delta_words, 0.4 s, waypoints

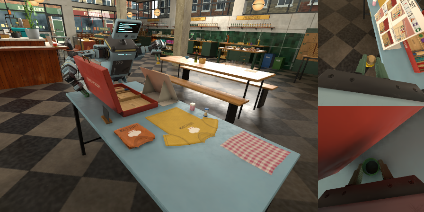R -652 566 1455, 58 80 13, 23 -1 -97, 44. L 2 298 1939, 23 74 -63, -94 0 -33, 25. Base. Camera 588, 2 41 91, 100 -4 0

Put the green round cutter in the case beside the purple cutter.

R left 43 up 40 near 1 cw 1 tipleft 1 close 16 L right 0 close 14 B500500500
